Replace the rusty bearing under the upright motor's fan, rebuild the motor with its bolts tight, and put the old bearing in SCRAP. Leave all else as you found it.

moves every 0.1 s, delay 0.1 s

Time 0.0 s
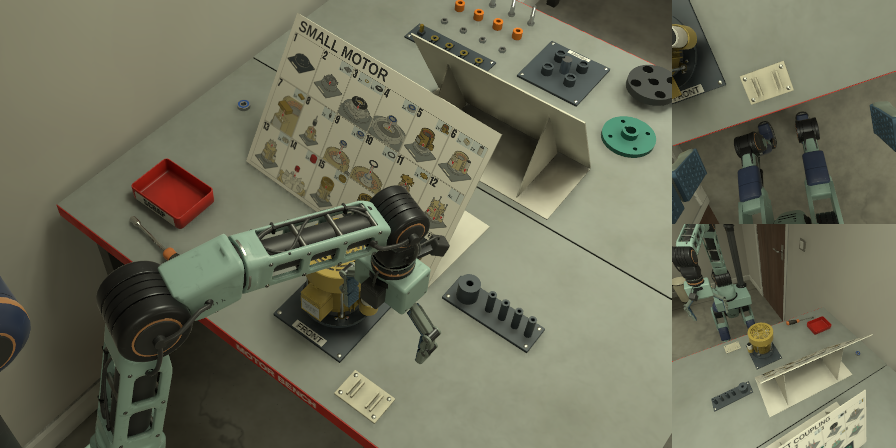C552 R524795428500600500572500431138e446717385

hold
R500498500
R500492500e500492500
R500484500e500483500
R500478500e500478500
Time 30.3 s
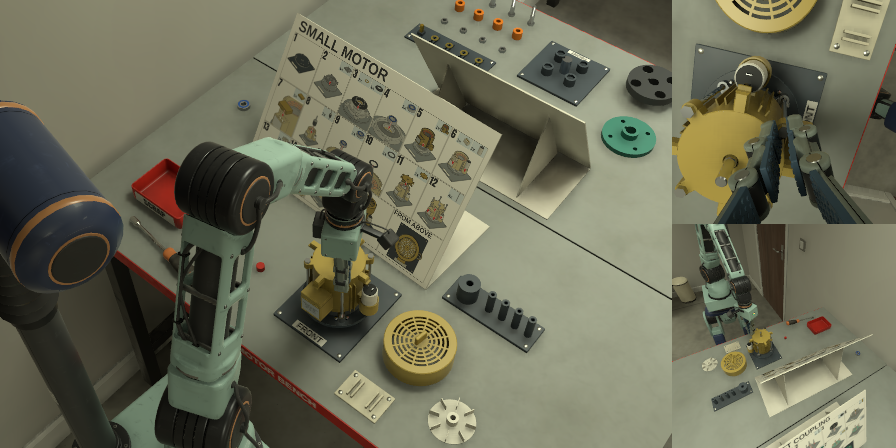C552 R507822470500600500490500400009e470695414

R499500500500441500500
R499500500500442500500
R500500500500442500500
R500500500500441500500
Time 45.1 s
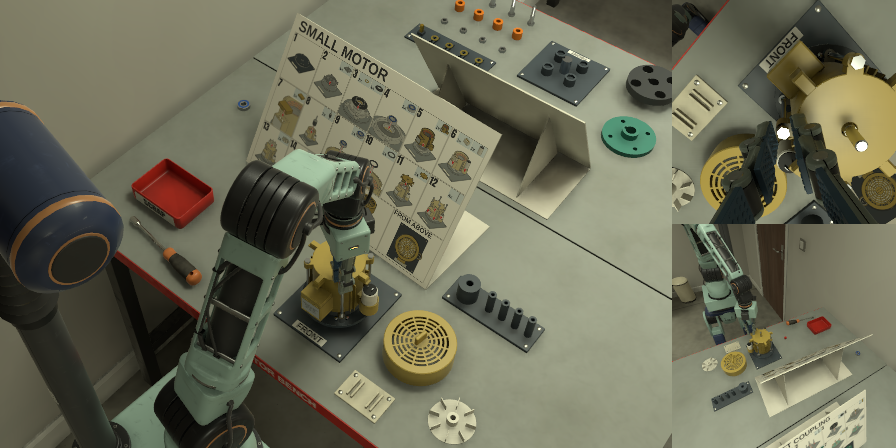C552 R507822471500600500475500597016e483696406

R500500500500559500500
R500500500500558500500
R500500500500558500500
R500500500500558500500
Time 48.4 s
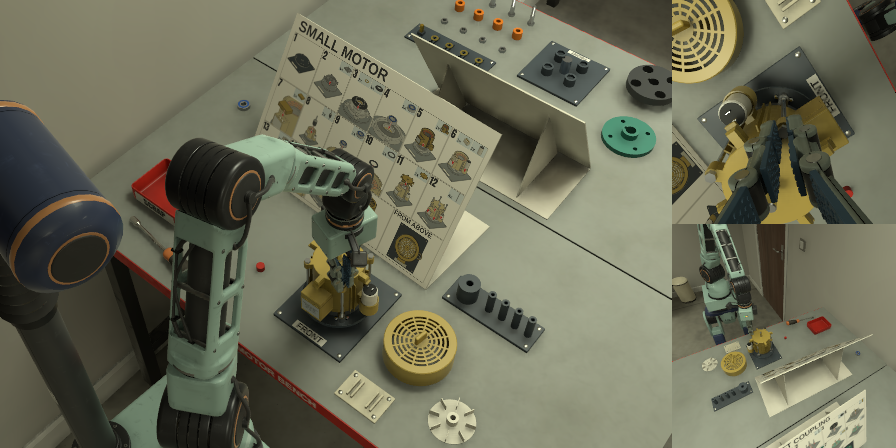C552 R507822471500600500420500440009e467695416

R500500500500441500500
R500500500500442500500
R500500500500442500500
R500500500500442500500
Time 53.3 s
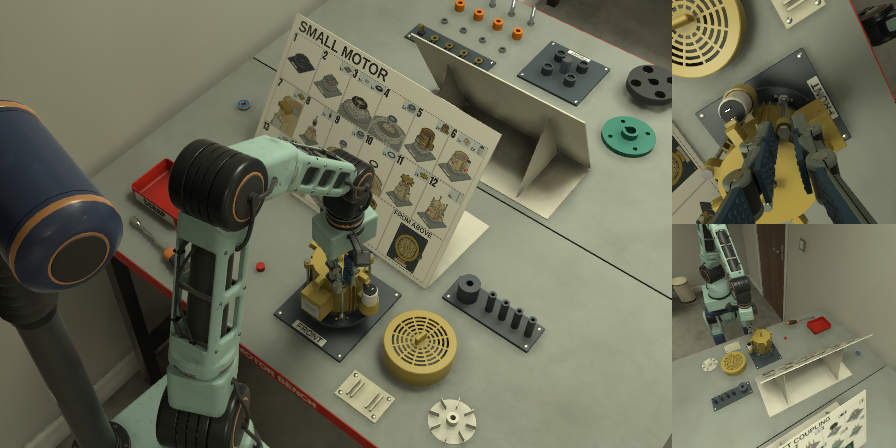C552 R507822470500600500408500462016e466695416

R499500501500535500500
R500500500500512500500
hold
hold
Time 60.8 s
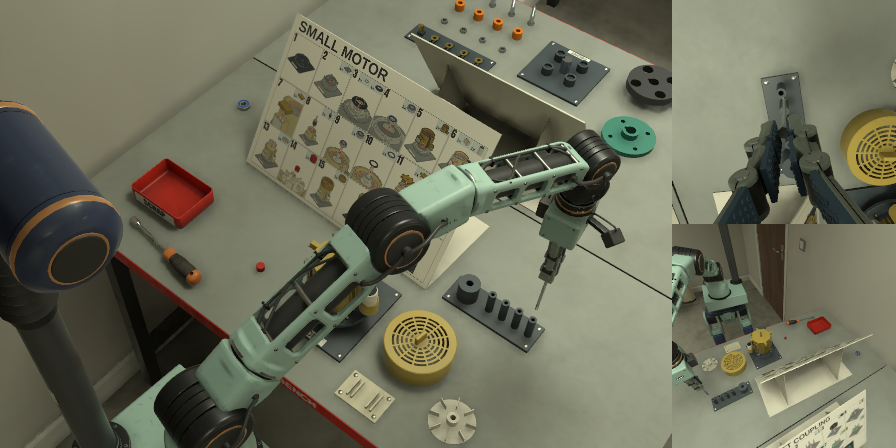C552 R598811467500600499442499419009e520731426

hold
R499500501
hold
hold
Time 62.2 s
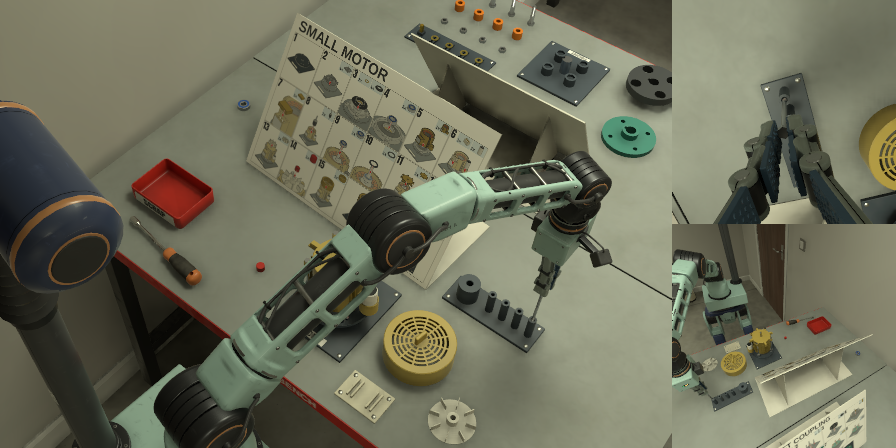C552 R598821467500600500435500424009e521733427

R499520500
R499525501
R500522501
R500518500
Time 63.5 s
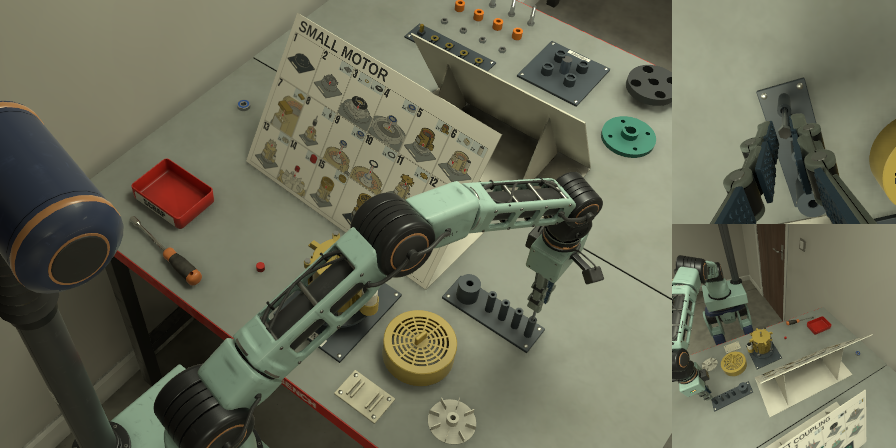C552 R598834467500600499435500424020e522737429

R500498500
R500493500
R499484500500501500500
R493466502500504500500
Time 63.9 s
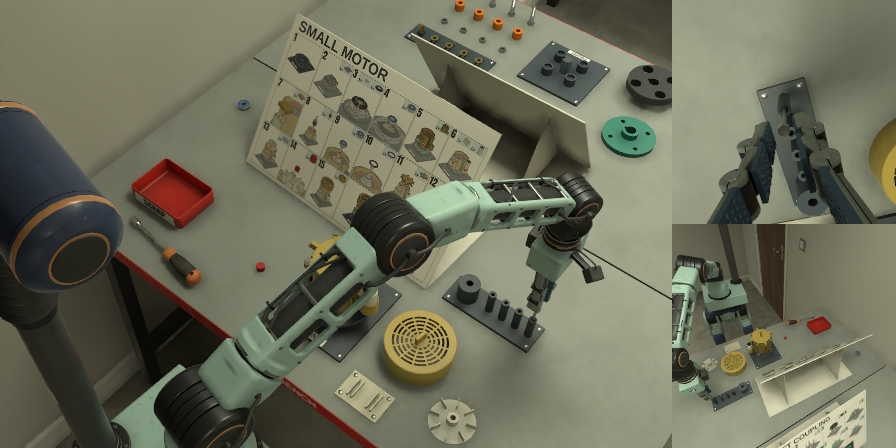C552 R598832468500600500435500424020e522737429

R484452505500507500500
R468454511500509500500
R454466516499510501500
R445481519499509501500
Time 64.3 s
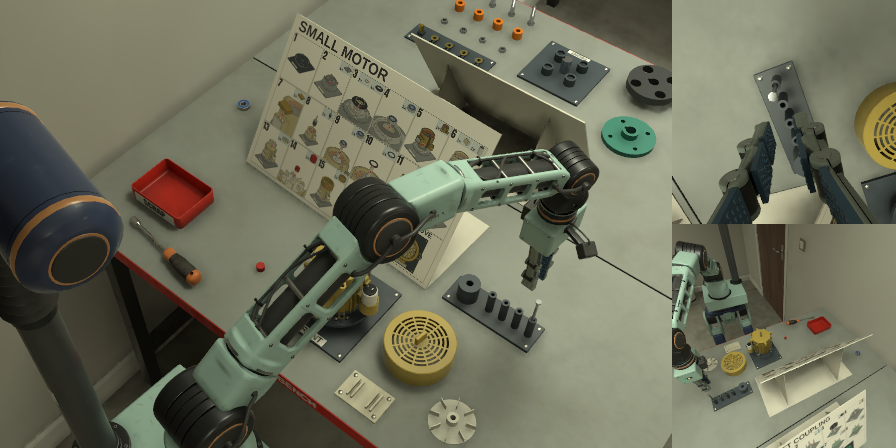C552 R590815470501600500428501430020e514726428

R440491521499508500500
R438497521500508500500
R438499521500508501500
R440500520500508501500
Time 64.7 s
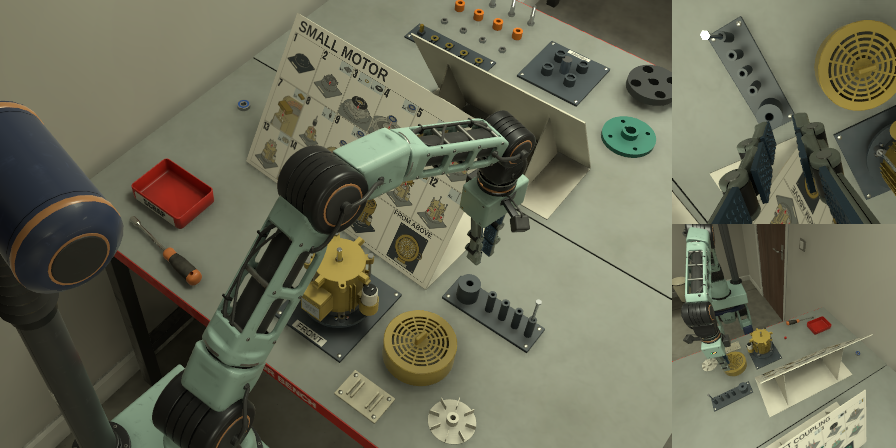C552 R565810479501600500420501440020e496712429

R439500521500508501500
R438500522500508501500
R439500521499507501500
R439501521499507501500
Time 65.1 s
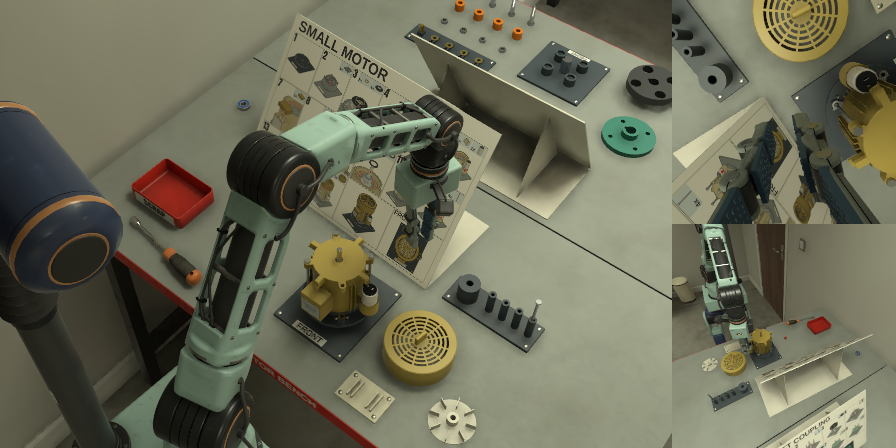C552 R539809488501600500413501450020e481705429

R439503521500508501500
R440509521500509501500
R447516518500508500500
R469524511500505500500
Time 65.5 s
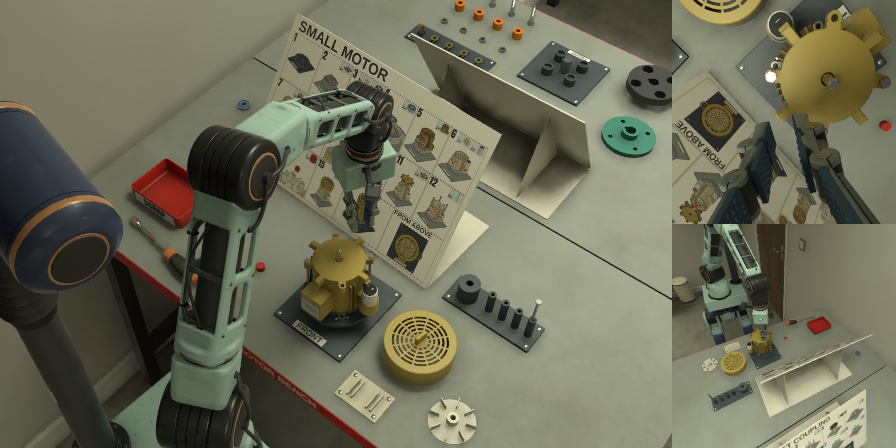C552 R512811497500600500408500461020e470703429

R488527504
R500521500
R501512499500500501480
R500504500
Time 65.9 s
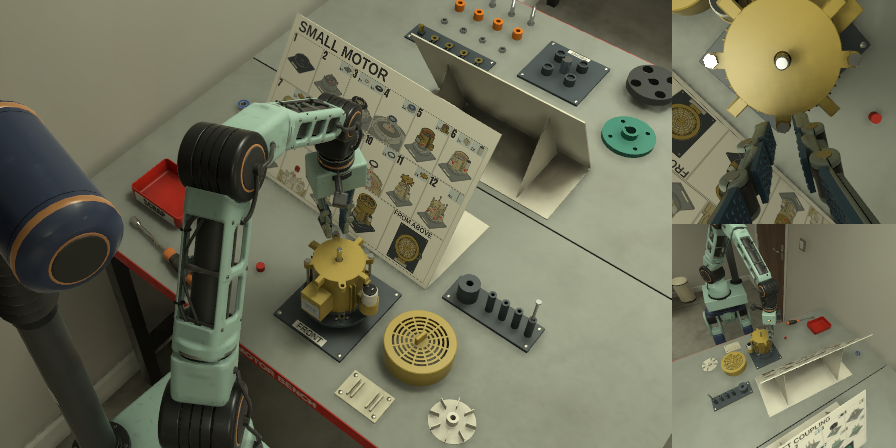C552 R504821500501600499406500466020e467705434

hold
hold
R500500500
hold
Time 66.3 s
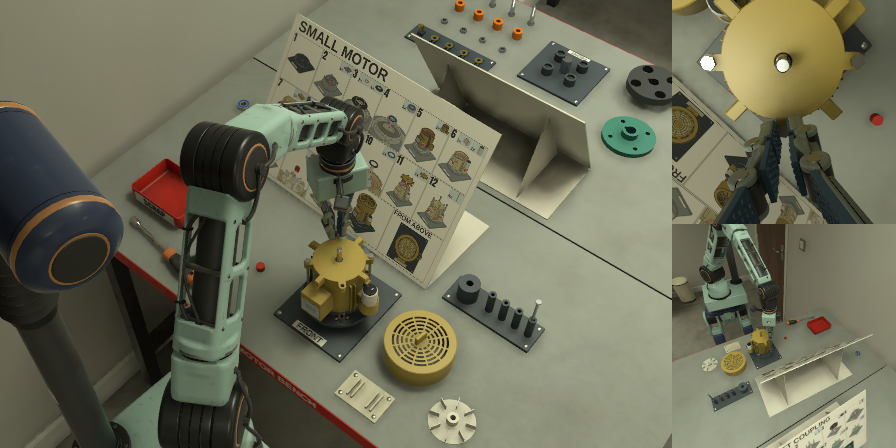C552 R504822500500600499406500466009e467706434

hold
hold
R500500500501477500500
R500500500500454500500
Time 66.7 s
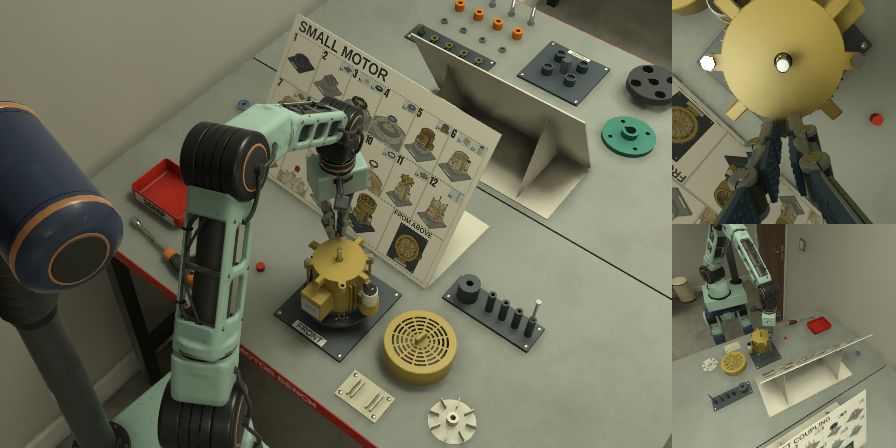C552 R504822500500600499407500463009e467706434

R500500500500444500500
R500500500500445501500
R500500500500445501500
R500500500500444500500
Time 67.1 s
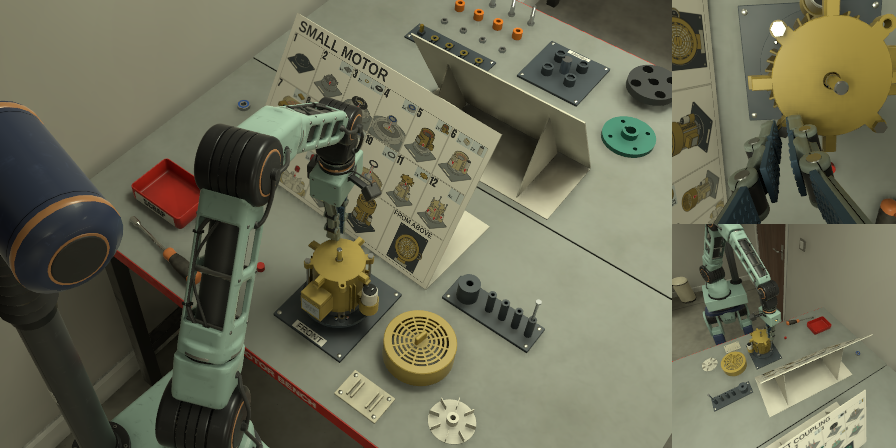C552 R504822500500600500464500407009e472705432

R500500500500444500500
R500500500500444500500
R500500501500445500500
R500500501499444500500
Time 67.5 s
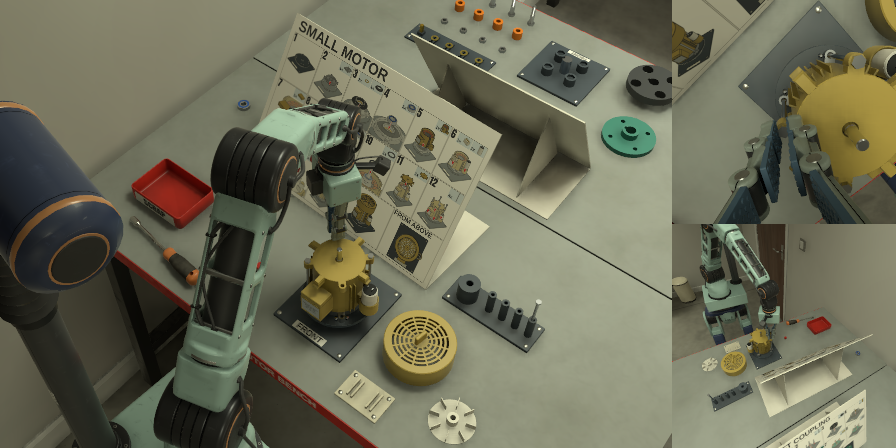C552 R504822500501600500554500416009e478705429

R500500501499445500500
R500500501500444500500
R500500501500445501500
R500500501500444501500e518503494
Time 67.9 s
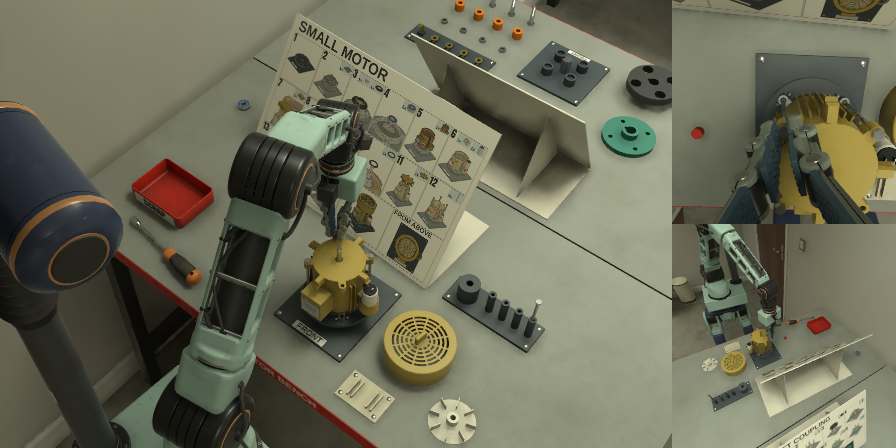C552 R504823500500600500598500482009e484705427

R500500501500444500500
R500500501500445500500
R500500501500444500500
R500500501500444500500
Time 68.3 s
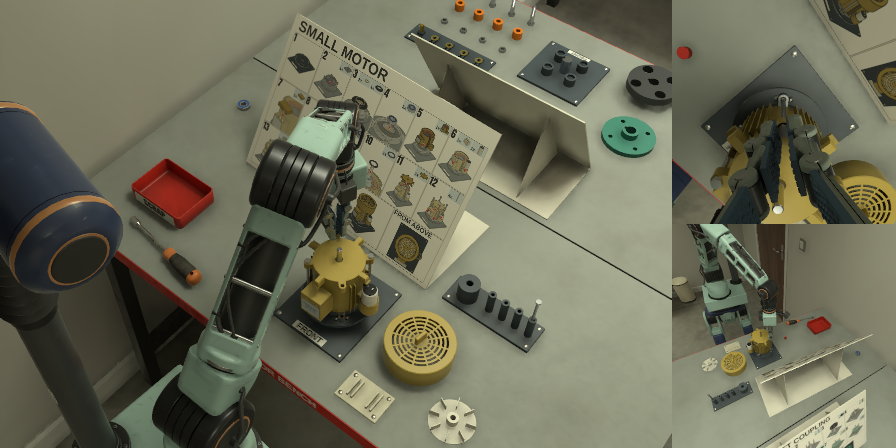C552 R504822500500600500585500553009e489706425

R500500501500445500500
R500500501500445500500
R500500501500444501500
R500500501500445501500
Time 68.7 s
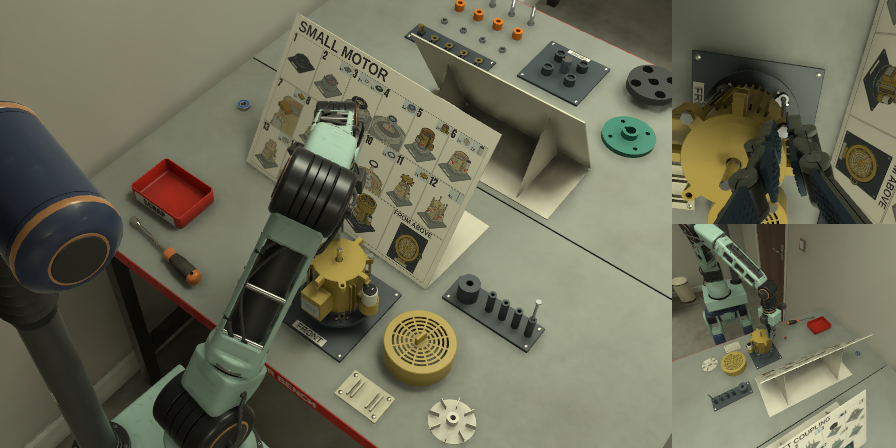C552 R504822500500600500508500600009e497709423

R500500501500444500500
R499500501500449500510
R500500501500467500507
R500500500500489500500
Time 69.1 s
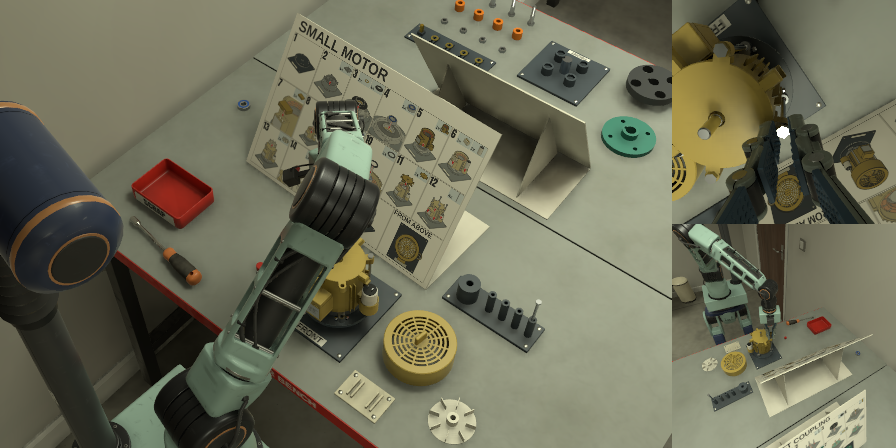C552 R504822500500600500445500584016e502711421

hold
hold
hold
R500501500500525500500
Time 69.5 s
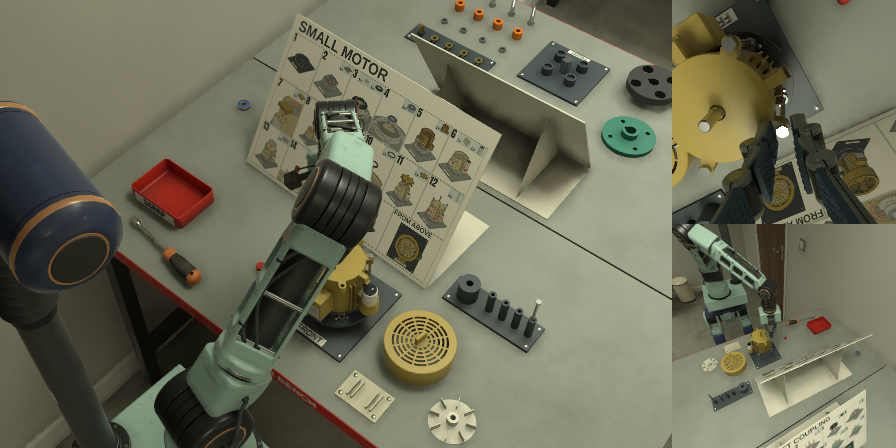C552 R504822500500600500442500581016e503711421

R500501500500549500500
R499500500500558500500
R500499500501558500500
R500500500501557500500
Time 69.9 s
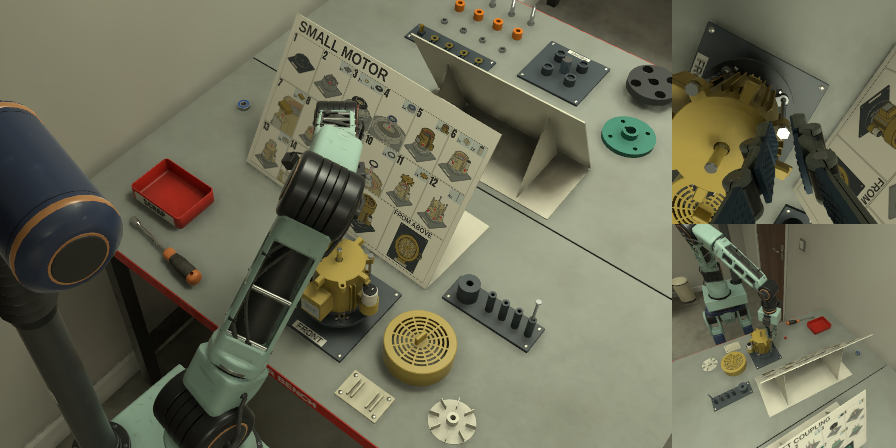C552 R504823500500600500506500600016e498709423

R500500500500557500500
R500500500500558500500
R500500500500559500500
R500500500500557500500
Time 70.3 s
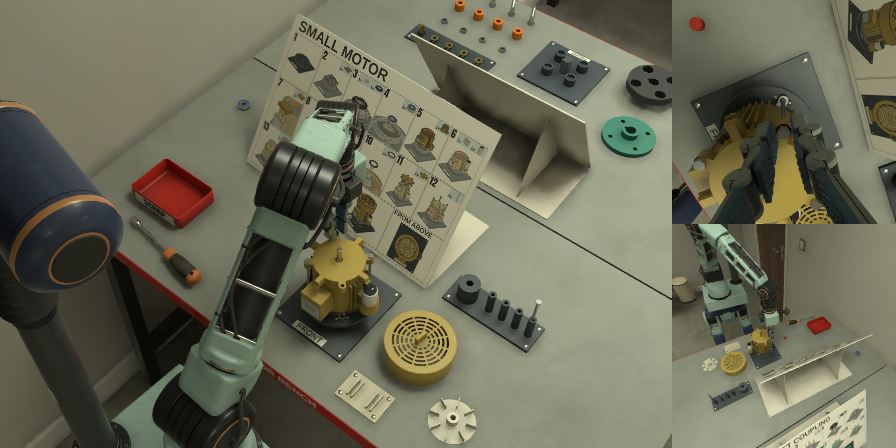C552 R504823500500600500580500560016e490706425

R500500500500558500500
R500500500500559500500
R500499500500558500500
R500499500500558500500
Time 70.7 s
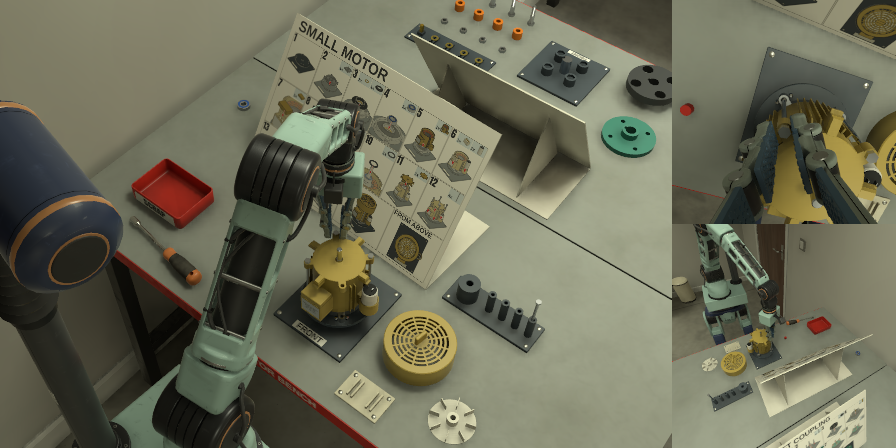C552 R504823500500600500598500478016e484705427

R500500500500559500500
R500501500500559500500
R500500500500559500500
R500500500500558500500
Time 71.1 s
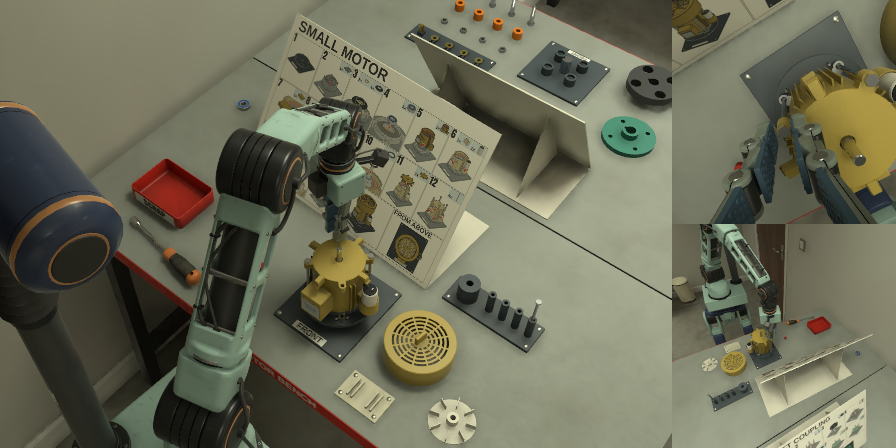C552 R504822500500600499545499411016e479705429

R500500500500558499500
R500500500500559499500
R500500500501557500500
R500500500501557500500
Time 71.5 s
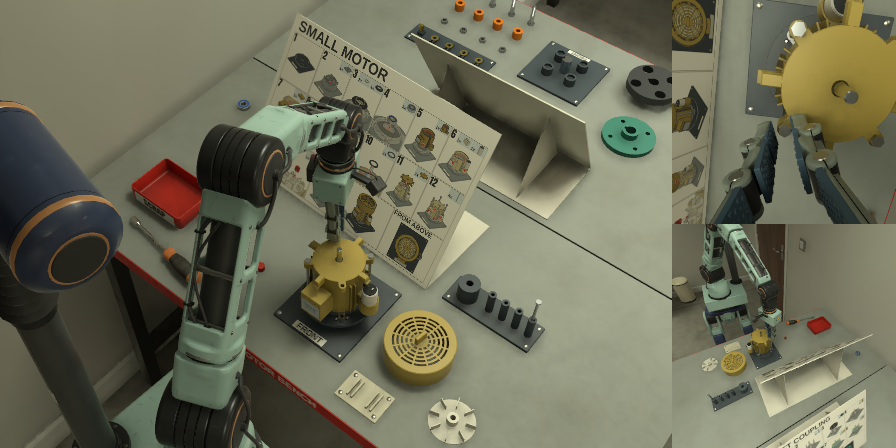C552 R504822500500600500461500408016e473705432

R500500500500558500500e490501504
R499501500500557500500
R500500500500554500484
R500500500500534500500
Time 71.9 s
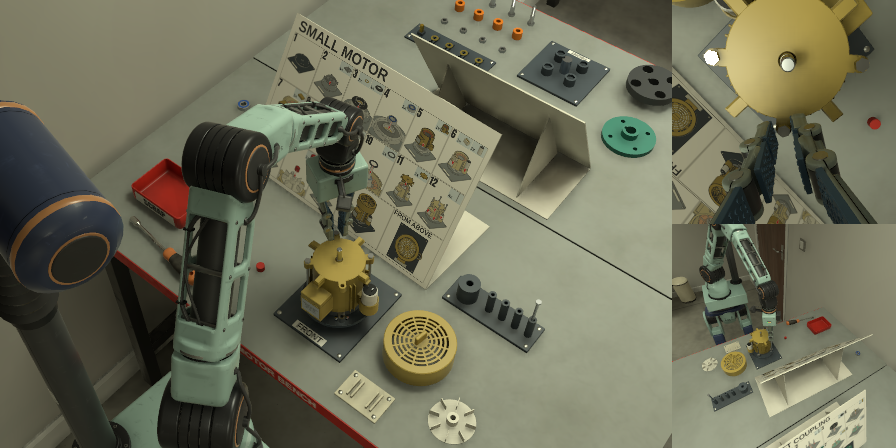C552 R504822500500600500405500470016e468705434

R500500500500511500500
hold
hold
hold
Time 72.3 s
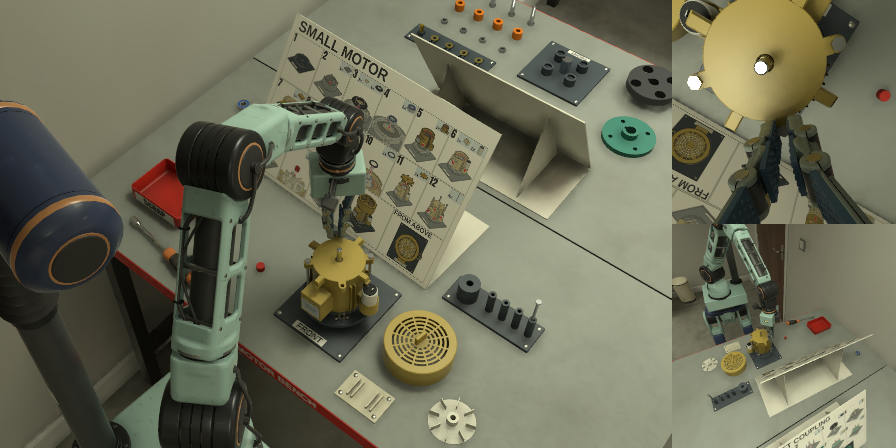C552 R504822500500600500401500489009e466706434

hold
hold
R500500500500476500500
R500500500500452500500
R500500500500443500500
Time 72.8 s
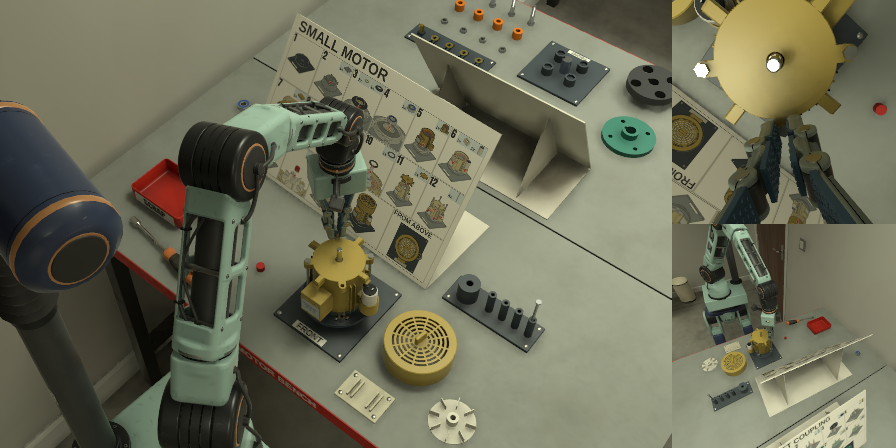C552 R504822500500600500406500466009e467706434

R500500500500441500500
R500500500500442500500
R500500500500443500500
R500500500500442500500
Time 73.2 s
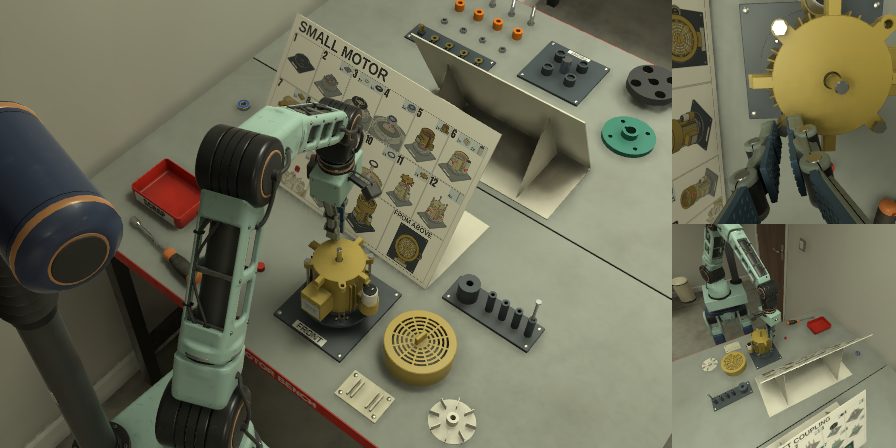C552 R504822500500600500465500406009e472705432

R500500500499441500500
R501500500499442500500
R501500501500442500500
R500500501500443500500
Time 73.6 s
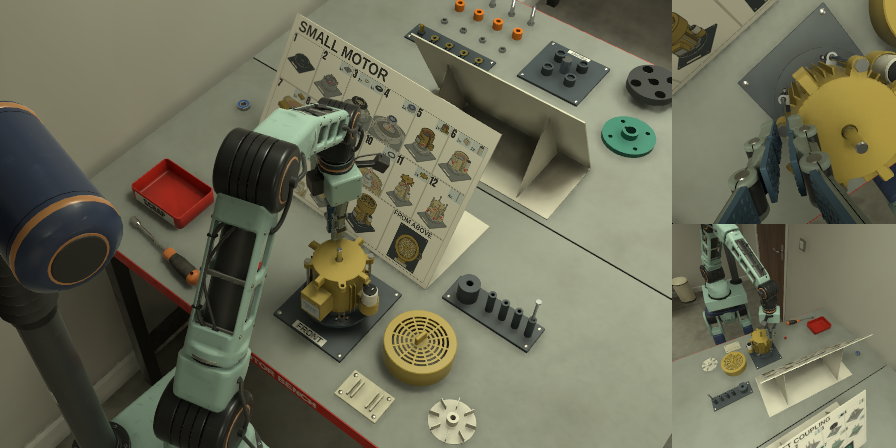C552 R504822500500600499549499413009e478705429

R500500501500441500500
R500500501500442500500
R500500501500442500500
R500500501500441500500
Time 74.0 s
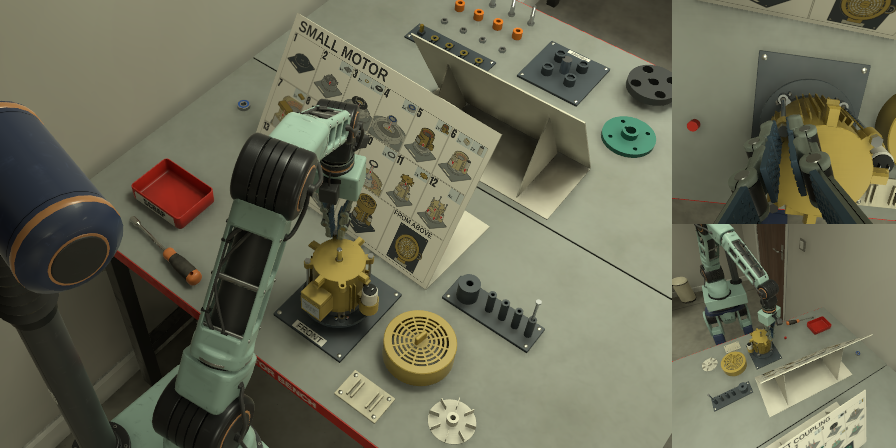C552 R504822499501600500600499493009e485705427

R500500501500443500500
R500500501500442500500
R500500501499441500500e519505495
R499500501499441500500
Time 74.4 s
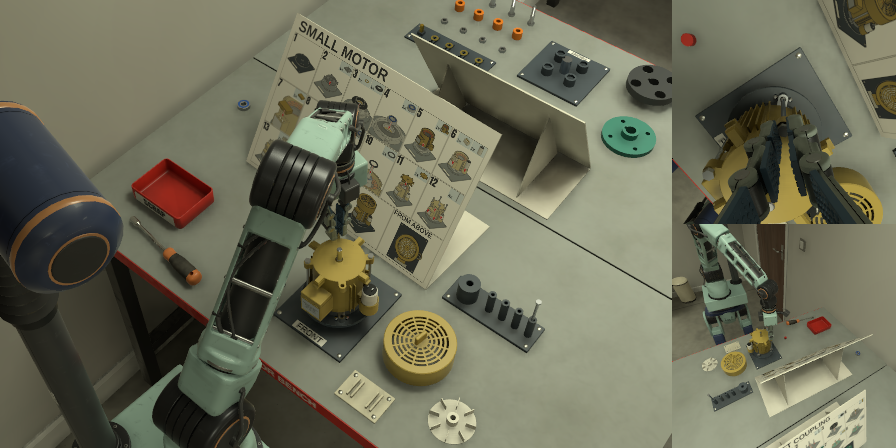C552 R504822499500600500578499563009e489706425

R499500501500442501500
R499500501500442501500
R499500501500442501500
R499501501500442501500
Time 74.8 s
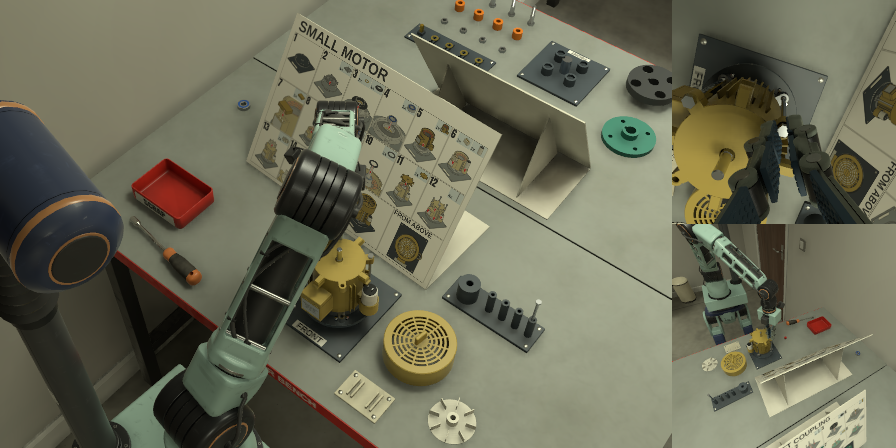C552 R504822500500600500490500599009e499709422

R499501501500447501510
R499501500500466500507
R500501500500487500500
hold
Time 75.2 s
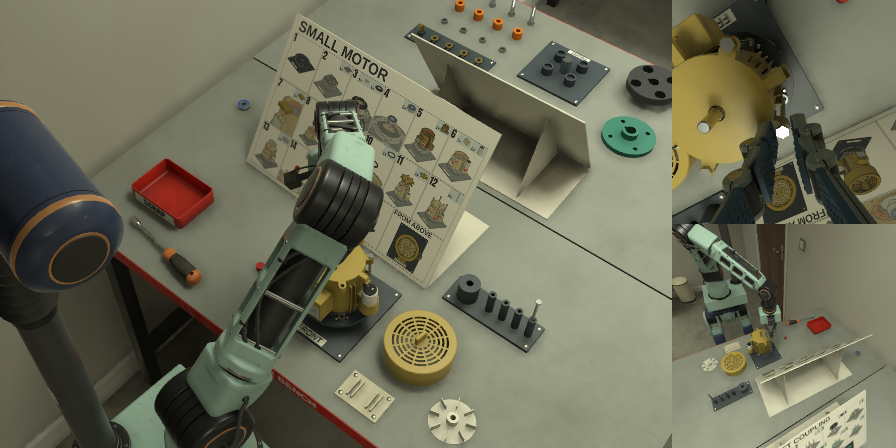C552 R504823500500600500442500581016e503711421

hold
hold
R500500499500525500500
R500500499500549500500
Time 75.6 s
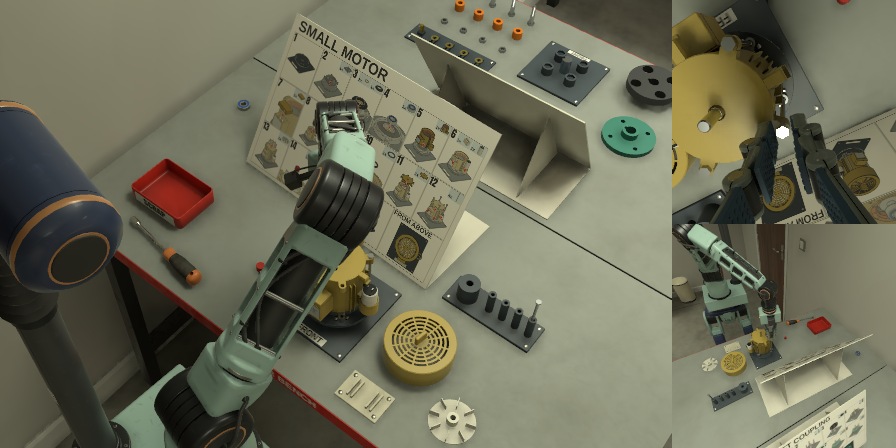C552 R504823500500600500445500584016e503711421

R499499500500558500500
R500500501500558500500
R500500500500559500500
R500500500500558500500
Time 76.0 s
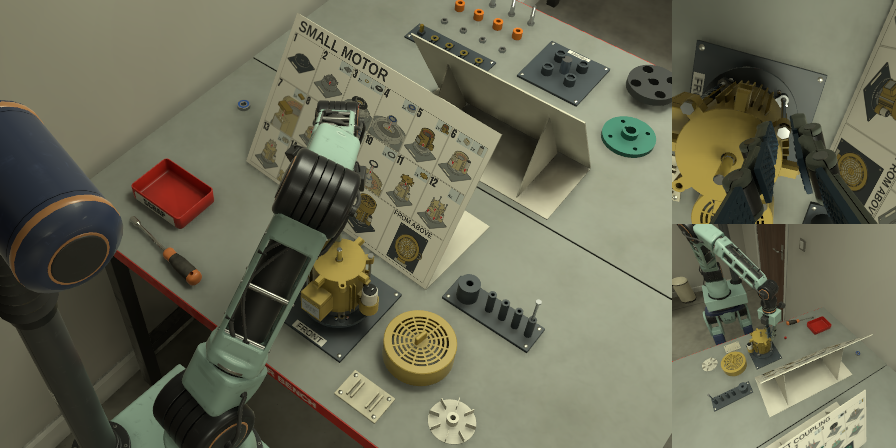C552 R504823500500600500528500596016e496708423

R500499500500558500500
R500500500500558500500
R500500500500559499500
R500500500500558500500
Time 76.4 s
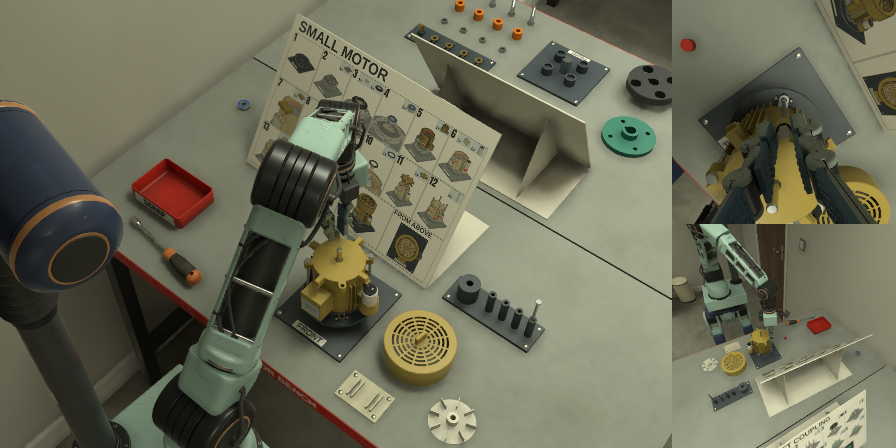C552 R504822500500600500592500540016e489706425

R500500500500557500500
R500500500500558500500
R499500500500557500500
R500500500500559500500
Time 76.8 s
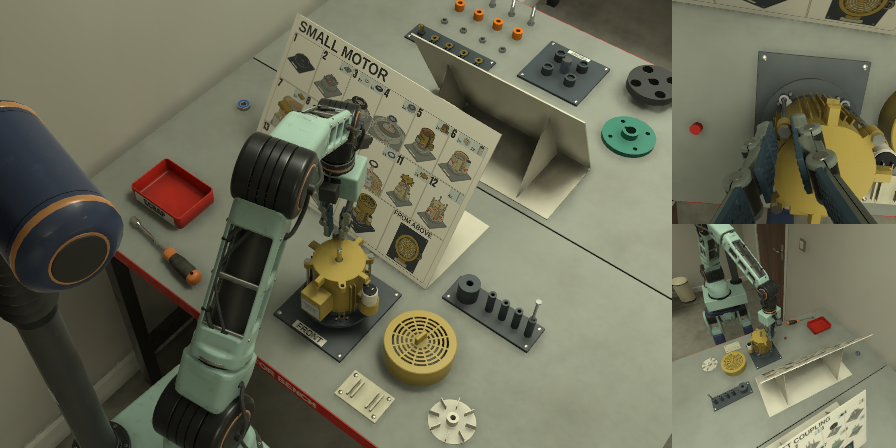C552 R504822500500600500590500457016e483705428

R501500500500559500500
R500500500500558500500
R500500500500559499500
R500500500500557499500
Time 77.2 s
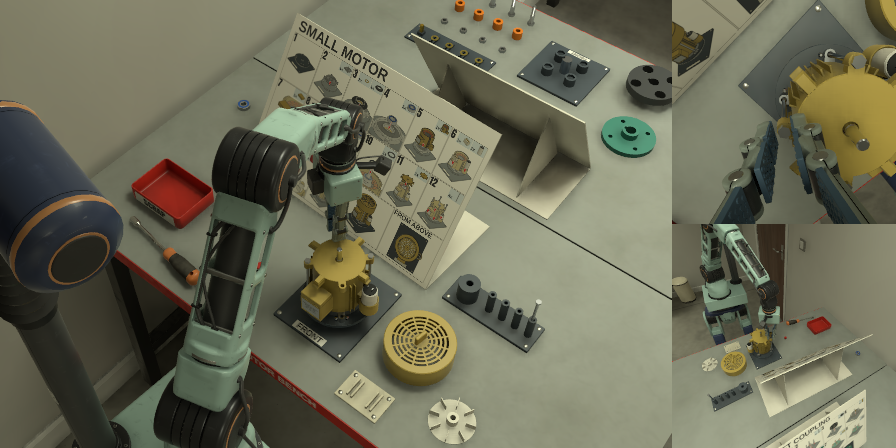C552 R504822500500600500525500403016e477705430

R500500500500559500500
R500500500500559500500
R500500500500558500500
R499500500500558500500
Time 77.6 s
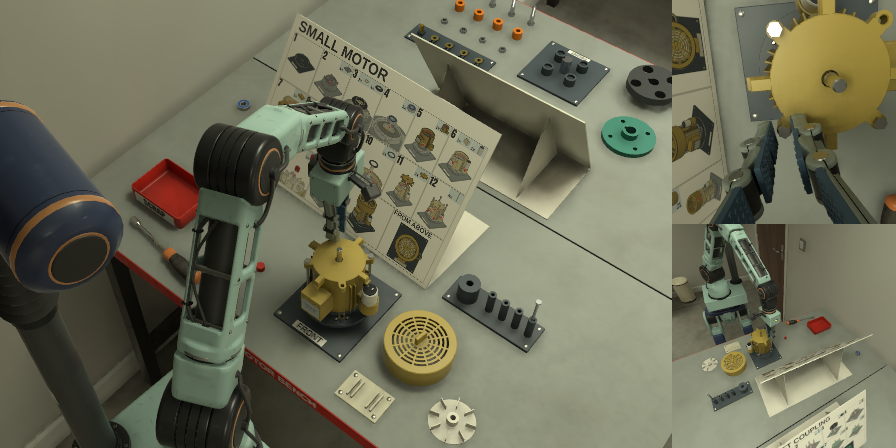C552 R504822500500600499441500419016e472705432

R500500500500558500500
R500500500500553499484
R500500500500533499500
R500501500500513500500
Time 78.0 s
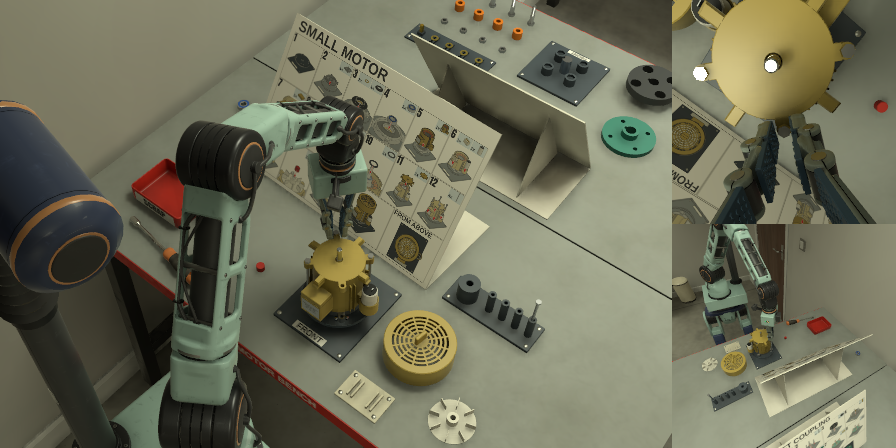C552 R504822500501600500401501488011e465706435

hold
R500500500
hold
hold
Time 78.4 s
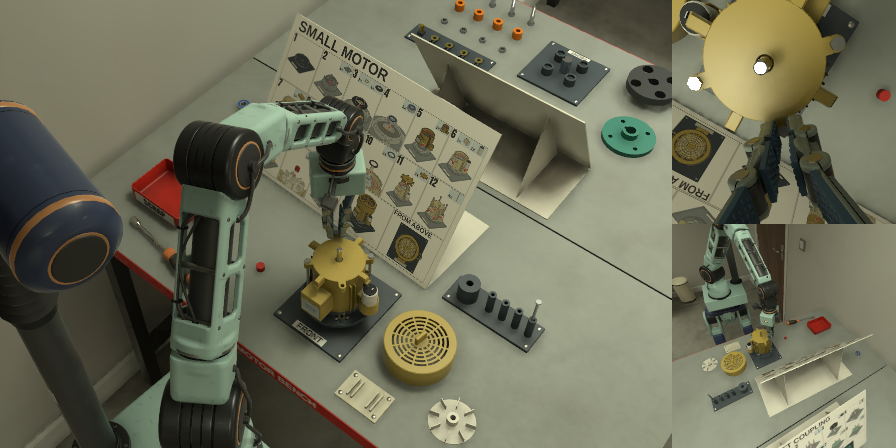C552 R504822500500600500400500490009e465706435

hold
R500500500500475500500
R500500500500451500500
R500500500500443500500
R500500500500443500500
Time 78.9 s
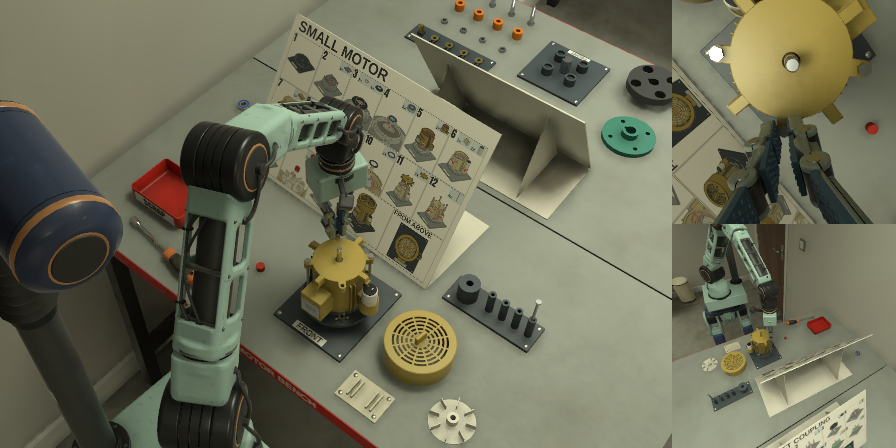C552 R504822500501600499421500438009e469705433

R500500500500442500500
R500500500500441501500e517499493
R500500500500442501500
R500500500500442501500
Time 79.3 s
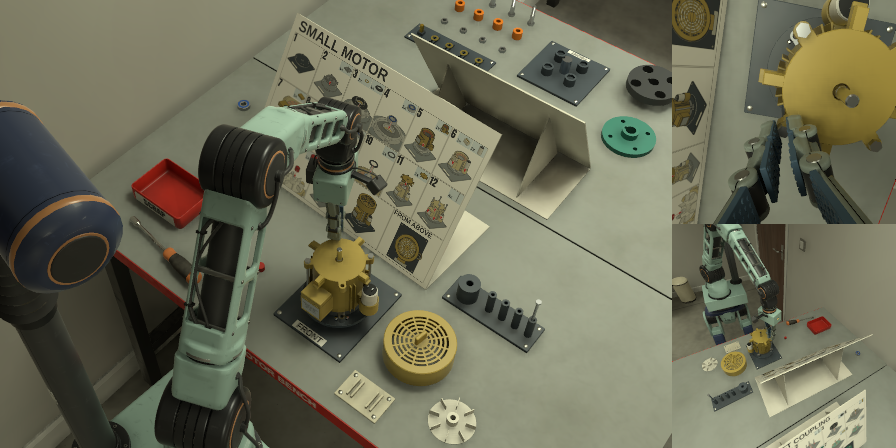C552 R504822500500600500496500400009e475705430

R500500500500441500500
R500500501500442500500
R500500501500442500500
R500500501499442500500
